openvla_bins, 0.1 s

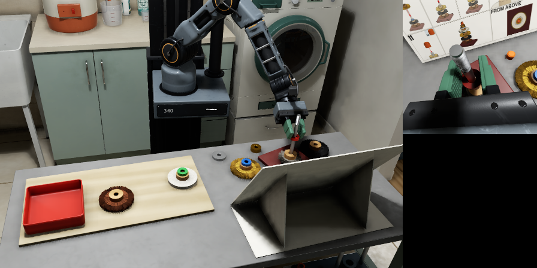R 298 -4 1229, 12 86 -49, -99 5 -15, 29. Camera 814, 4 -82 -57

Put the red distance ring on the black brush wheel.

128 111 117 128 128 128 0
